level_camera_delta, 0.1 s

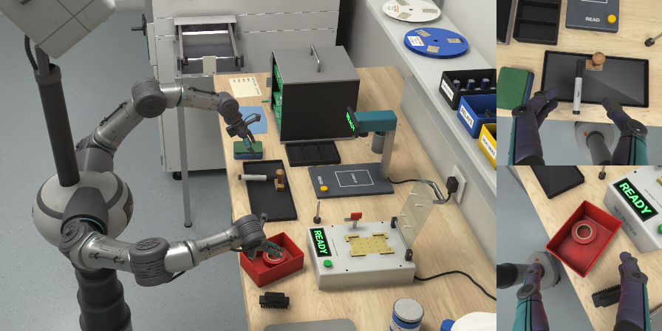R 40 1096 1110, 18 82 54, 95 0 -31, 83, tips 0 -50 96, 8 49 97, -8 49 97. L 21 1084 1524, 45 89 5, 12 0 -99, 48, tips 0 31 96, 8 -29 97, -8 -29 97. Camera 2121, 0 60 80, 100 -1 0

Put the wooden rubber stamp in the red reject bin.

R478491457494506502500t500501500i500500500m500499500 L529503490502500482490t500498500i500505500m500505500
